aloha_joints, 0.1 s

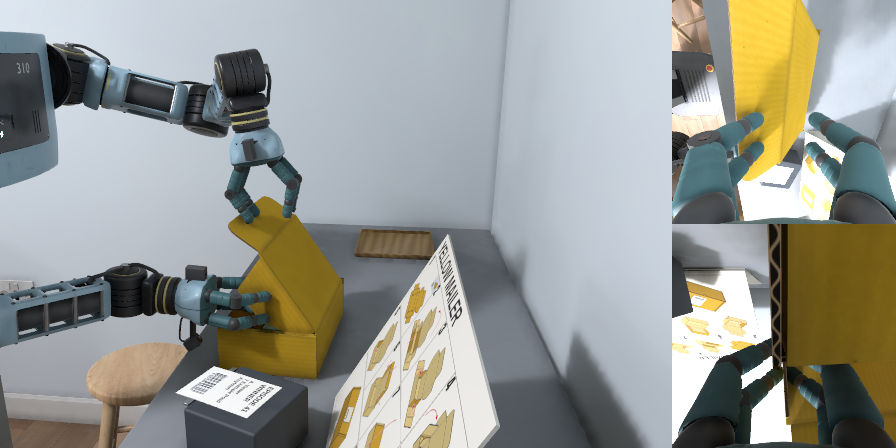R joints 5 11 -55 93 -78 -52 2, 511 -18 117, 100 3 -7, -4 100 0, 0, tips 19 -8 129, 19 6 130, -19 7 130, -19 -6 130. L joints 71 24 -65 97 64 -104 -115, 503 69 248, 18 0 -98, 98 2 18, 46, tips 19 33 131, 19 -29 130, -19 -30 131, -19 33 131. Torso joints 744. Base. Camera 724 -844 501, -11 95 -28, 99 12 0
[1.243, 0.420, -1.142, 1.689, 1.124, -1.811, -2.010, 0.41, 0.019, 0.033, 0.131, 0.019, -0.029, 0.130, -0.019, -0.030, 0.131, -0.019, 0.033, 0.131, 0.084, 0.199, -0.958, 1.617, -1.355, -0.911, 0.031, 0.00, 0.019, -0.008, 0.129, 0.019, 0.006, 0.130, -0.019, 0.007, 0.130, -0.019, -0.006, 0.130, 0.744, 0.000, 0.000, 0.000]

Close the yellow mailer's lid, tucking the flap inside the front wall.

[1.184, 0.442, -1.174, 1.730, 1.084, -1.765, -1.985, 0.46, 0.019, 0.034, 0.131, 0.019, -0.036, 0.131, -0.019, -0.033, 0.131, -0.019, 0.033, 0.130, 0.085, 0.199, -0.955, 1.622, -1.345, -0.909, 0.015, 0.00, 0.019, 0.004, 0.124, 0.019, -0.016, 0.116, -0.019, -0.015, 0.118, -0.019, 0.016, 0.116, 0.744, 0.000, 0.000, 0.000]
